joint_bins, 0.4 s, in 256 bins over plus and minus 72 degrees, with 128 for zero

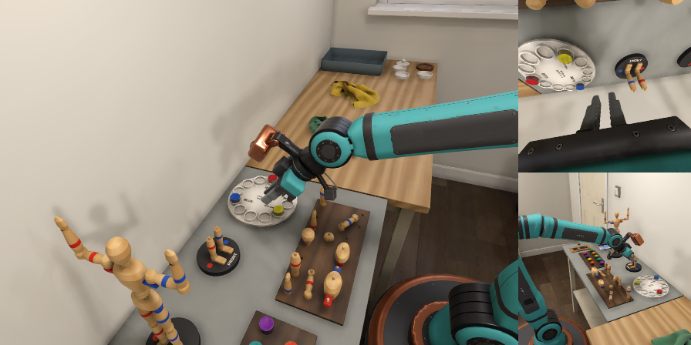R joints -7 -17 126 9 32 -12, 600 80 154, 62 15 -77, -23 97 1, 16. Camera 324 562 679, 41 -66 -63, -88 -48 -7

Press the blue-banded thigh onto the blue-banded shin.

146 117 135 137 133 113 36
